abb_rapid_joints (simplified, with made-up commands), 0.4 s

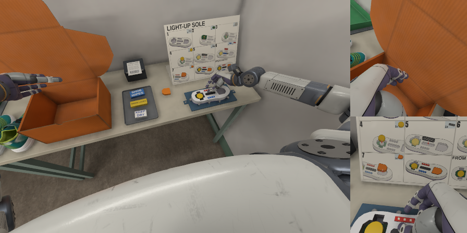R joints 39 76 -59 101 84 -25 41, 543 -332 48, 6 59 -80, 98 -17 -5, 10, tips 15 29 124, 17 64 126, 7 44 65, -10 41 58, -22 41 52. L joints 23 44 3 126 41 -88 102, 559 307 260, 56 -62 -55, -59 -76 26, 96, tips 15 12 123, 21 -106 124, 4 -106 125, -13 -107 122, -28 -104 102. Torso joints 670. Base. Camera 115 -19 566, 50 -14 -86, -27 -96 0
T_ROB_R: MoveAbsJ [38.6,76.0,-59.4,101.4,84.3,-25.5,40.9], v10, fine, tool0;
T_ROB_R: g_MoveTo 10.4;
T_ROB_R: Set_thumb [15.3,28.6,124.2];
T_ROB_R: Set_index [16.7,63.9,125.7];
T_ROB_R: Set_middle [6.7,44.1,65.5];
T_ROB_R: Set_ring [-10.2,41.1,58.1];
T_ROB_R: Set_little [-22.1,40.6,52.4];
T_ROB_L: MoveAbsJ [23.2,43.8,2.8,126.2,40.5,-88.5,101.9], v10, fine, tool0;
T_ROB_L: g_MoveTo 96.0;
T_ROB_L: Set_thumb [15.0,12.0,123.1];
T_ROB_L: Set_index [21.1,-105.6,124.2];
T_ROB_L: Set_middle [4.0,-106.2,125.3];
T_ROB_L: Set_ring [-12.6,-106.9,121.5];
T_ROB_L: Set_little [-28.2,-104.4,102.2];
Set_torso [669.6];
Set_base [0.0,0.0,0.0];

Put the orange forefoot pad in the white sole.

T_ROB_R: MoveAbsJ [40.0,75.9,-58.7,102.9,82.0,-27.6,44.2], v40, fine, tool0;
T_ROB_R: g_MoveTo 39.1;
T_ROB_R: Set_thumb [15.3,5.3,124.4];
T_ROB_R: Set_index [15.6,88.2,125.4];
T_ROB_R: Set_middle [5.8,43.0,72.0];
T_ROB_R: Set_ring [-10.2,40.7,65.9];
T_ROB_R: Set_little [-21.1,39.6,58.4];
T_ROB_L: MoveAbsJ [23.2,43.8,2.9,126.2,40.6,-88.5,101.8], v10, fine, tool0;
Set_base [0.0,-0.1,0.0];
